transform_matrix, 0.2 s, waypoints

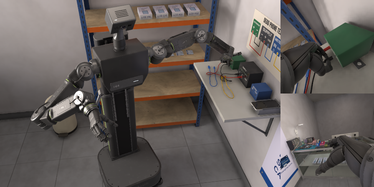R 517 -205 296, 60 61 -52, 80 -52 30, 81, tips 13 -10 103, 18 89 104, 3 90 105, -11 90 102, -24 88 86. L -27 847 27, 8 27 -96, 95 -31 -1, 0, tips 15 -29 90, 16 -46 91, 6 -37 54, -8 -36 48, -19 -35 43. Base. Camera 1234 -362 1026, -74 29 -60, 39 92 -4
right matrix: 0.090 0.797 0.597 0.517 0.597 -0.523 0.608 -0.205 0.797 0.301 -0.523 0.296; gripper: 0.081; thumb: 0.013 -0.010 0.103; index: 0.018 0.089 0.104; middle: 0.003 0.090 0.105; ring: -0.011 0.090 0.102; little: -0.024 0.088 0.086
left matrix: 0.303 0.950 0.080 -0.027 0.911 -0.313 0.268 0.847 0.280 -0.009 -0.960 0.027; gripper: 0.000; thumb: 0.015 -0.029 0.090; index: 0.016 -0.046 0.091; middle: 0.006 -0.037 0.054; ring: -0.008 -0.036 0.048; little: -0.019 -0.035 0.043
base: 0.000 0.000 0.000

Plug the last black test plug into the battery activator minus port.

right matrix: 0.090 0.797 0.597 0.517 0.597 -0.523 0.608 -0.205 0.797 0.302 -0.523 0.296
left matrix: 0.250 0.966 0.064 -0.024 0.927 -0.258 0.272 0.854 0.279 -0.009 -0.960 0.026; thumb: 0.019 -0.052 0.074; index: 0.021 -0.025 0.072; middle: 0.006 -0.037 0.052; ring: -0.008 -0.036 0.047; little: -0.018 -0.034 0.043
